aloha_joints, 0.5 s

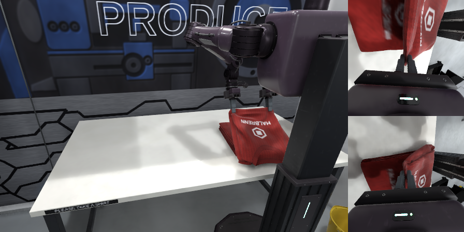R joints 96 27 -121 105 -68 23 75, 333 -112 987, -42 0 -91, -91 0 42, 7. L joints 96 26 -120 104 -68 22 76, 334 107 987, -42 0 -91, -91 0 42, 8. Torso joints 869. Base. Camera -615 569 1400, 91 -12 -41, -13 -99 1
[1.668, 0.454, -2.092, 1.823, -1.192, 0.385, 1.321, 0.07, 1.679, 0.465, -2.111, 1.830, -1.181, 0.395, 1.309, 0.06, 0.869, 0.000, 0.000, 0.000]

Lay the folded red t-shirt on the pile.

[1.608, 0.373, -2.131, 1.623, -1.192, 0.464, 1.203, 0.06, 1.618, 0.383, -2.150, 1.631, -1.181, 0.472, 1.196, 0.06, 0.869, 0.000, 0.000, 0.000]
